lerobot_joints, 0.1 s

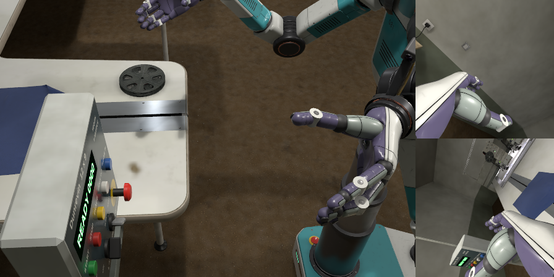R joints 36 18 -5 106 64 -59 86, 603 -86 470, 17 98 14, 94 -12 -31, 93, tips 15 -10 122, 21 103 119, 4 105 123, -13 105 119, -28 101 98. L joints 18 53 31 140 7 -95 128, 400 506 603, 99 15 5, 15 -98 11, 93, tips 38 -3 124, 22 -110 116, 4 -111 122, -13 -108 118, -28 -102 98. Torso joints 515. Camera 534 831 984, -3 -69 -72, -100 4 -1
{"right_j1.pos": 36.3, "right_j2.pos": 18.2, "right_j3.pos": -4.7, "right_j4.pos": 106.0, "right_j5.pos": 63.9, "right_j6.pos": -59.3, "right_j7.pos": 85.8, "right_grip.pos": 100, "right_thumb_x.pos": 14.8, "right_thumb_y.pos": -9.7, "right_thumb_z.pos": 122.0, "right_index_x.pos": 21.3, "right_index_y.pos": 103.4, "right_index_z.pos": 119.1, "right_middle_x.pos": 3.9, "right_middle_y.pos": 105.1, "right_middle_z.pos": 122.9, "right_ring_x.pos": -12.6, "right_ring_y.pos": 105.3, "right_ring_z.pos": 119.5, "right_little_x.pos": -28.4, "right_little_y.pos": 101.5, "right_little_z.pos": 98.4, "left_j1.pos": 18.2, "left_j2.pos": 52.9, "left_j3.pos": 31.0, "left_j4.pos": 140.0, "left_j5.pos": 7.3, "left_j6.pos": -95.5, "left_j7.pos": 127.7, "left_grip.pos": 99, "left_thumb_x.pos": 38.3, "left_thumb_y.pos": -3.1, "left_thumb_z.pos": 124.1, "left_index_x.pos": 21.9, "left_index_y.pos": -110.0, "left_index_z.pos": 116.4, "left_middle_x.pos": 3.9, "left_middle_y.pos": -111.2, "left_middle_z.pos": 121.9, "left_ring_x.pos": -12.7, "left_ring_y.pos": -108.4, "left_ring_z.pos": 118.4, "left_little_x.pos": -28.5, "left_little_y.pos": -101.7, "left_little_z.pos": 98.3, "t1.pos": 515.4}

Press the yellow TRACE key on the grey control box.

{"right_j1.pos": 36.3, "right_j2.pos": 18.1, "right_j3.pos": -4.7, "right_j4.pos": 105.9, "right_j5.pos": 64.0, "right_j6.pos": -59.2, "right_j7.pos": 85.7, "right_grip.pos": 100, "right_thumb_x.pos": 14.8, "right_thumb_y.pos": -9.7, "right_thumb_z.pos": 122.0, "right_index_x.pos": 21.3, "right_index_y.pos": 103.4, "right_index_z.pos": 119.1, "right_middle_x.pos": 3.9, "right_middle_y.pos": 105.1, "right_middle_z.pos": 122.9, "right_ring_x.pos": -12.6, "right_ring_y.pos": 105.3, "right_ring_z.pos": 119.5, "right_little_x.pos": -28.4, "right_little_y.pos": 101.5, "right_little_z.pos": 98.4, "left_j1.pos": 18.2, "left_j2.pos": 52.9, "left_j3.pos": 30.9, "left_j4.pos": 140.0, "left_j5.pos": 7.2, "left_j6.pos": -95.4, "left_j7.pos": 127.7, "left_grip.pos": 49, "left_thumb_x.pos": 70.8, "left_thumb_y.pos": -85.6, "left_thumb_z.pos": 85.2, "left_index_x.pos": 26.5, "left_index_y.pos": -137.9, "left_index_z.pos": 94.8, "left_middle_x.pos": 3.9, "left_middle_y.pos": -143.5, "left_middle_z.pos": 103.1, "left_ring_x.pos": -16.3, "left_ring_y.pos": -135.5, "left_ring_z.pos": 99.1, "left_little_x.pos": -36.2, "left_little_y.pos": -114.0, "left_little_z.pos": 88.1, "t1.pos": 515.4}
